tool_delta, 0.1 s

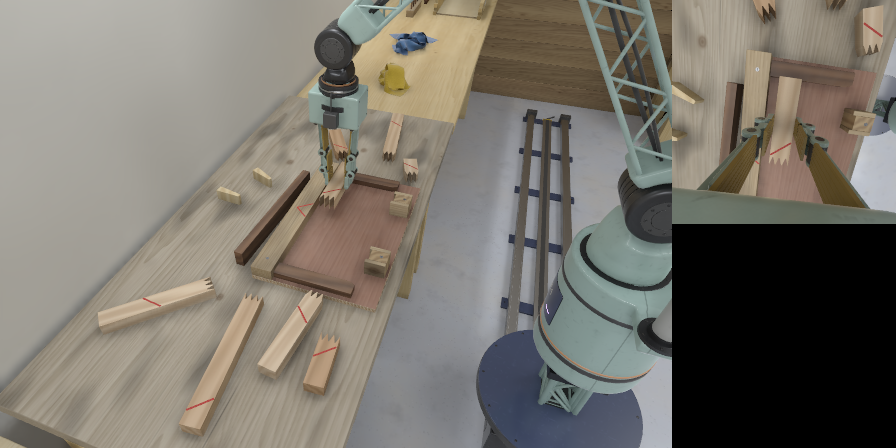R 7 694 977, 0 100 0, 94 0 -34, 38. Base. Camera 786, 0 66 75, 100 0 0

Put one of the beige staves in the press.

R498500505500501500462 B500500500
